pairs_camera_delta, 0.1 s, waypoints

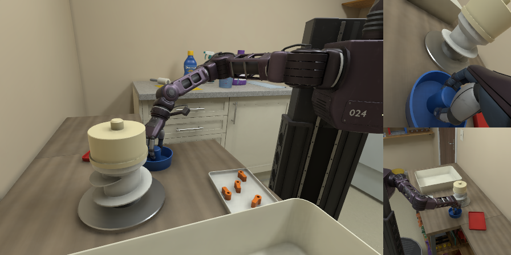R -119 84 649, -4 94 34, -42 29 -86, 27, tips 13 18 104, 20 58 105, 6 58 105, -8 35 47, -18 35 43. Base. Camera 1139, 4 -94 -34

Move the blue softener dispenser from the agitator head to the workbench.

position x=+0 y=-1 z=+0 rotation rx=+0.0 ry=-0.1 rz=-0.1 grip=-9 thumb thumb_x=+0 thumb_y=+3 thumb_z=+0 index index_x=+0 index_y=-2 index_z=-1 middle middle_x=+0 middle_y=-2 middle_z=+0 ring ring_x=+0 ring_y=-1 ring_z=+1 little little_x=+0 little_y=+0 little_z=+0 | base forward=+0 left=+0 turn_left=+0.0
